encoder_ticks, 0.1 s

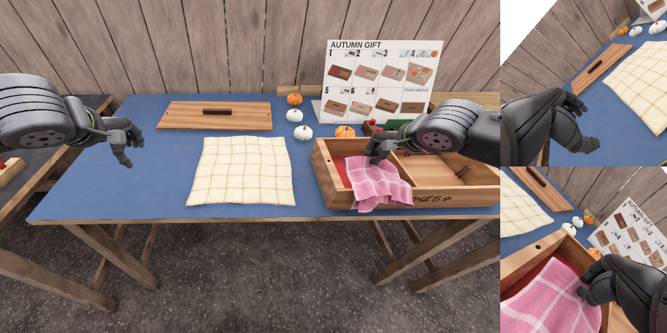R joints 119 72 -123 114 70 -55 47, 522 -323 102, 0 0 -100, 100 3 0, 0, tips 12 38 102, 17 49 105, 3 50 105, -11 45 102, -23 46 92. L joints 133 72 -120 132 69 -69 65, 464 253 182, 9 0 -100, -100 -1 -9, 46, tips 12 -10 104, 18 -68 106, 3 -68 105, -11 -69 102, -23 -70 92. Torso joints 611. Base. Head 0 46. Camera 133 0 482, 70 0 -72, 0 -100 0
3407,2872,654,3341,2845,1428,2579,0,12,38,102,17,49,105,3,50,105,-11,45,102,-23,46,92,3559,2864,684,3553,2835,1263,2786,46,12,-10,104,18,-68,106,3,-68,105,-11,-69,102,-23,-70,92,611,0,0,2048,2048,2569

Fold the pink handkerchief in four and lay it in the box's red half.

3395,2863,652,3332,2838,1440,2585,0,15,49,97,17,40,101,4,47,103,-11,45,102,-23,46,92,3559,2864,684,3553,2835,1263,2786,46,12,-10,104,18,-68,106,3,-68,105,-11,-68,102,-23,-70,92,611,0,0,2048,2048,2570
